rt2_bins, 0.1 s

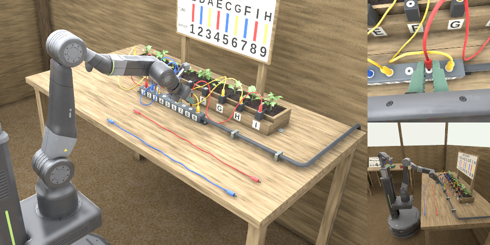R 636 -115 81, 70 0 -72, 1 -100 0, 11. Base. Camera -504 -1163 866, 63 59 -50, 70 -71 4

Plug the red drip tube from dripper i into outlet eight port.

0 128 128 125 128 128 128 254 128 128 128
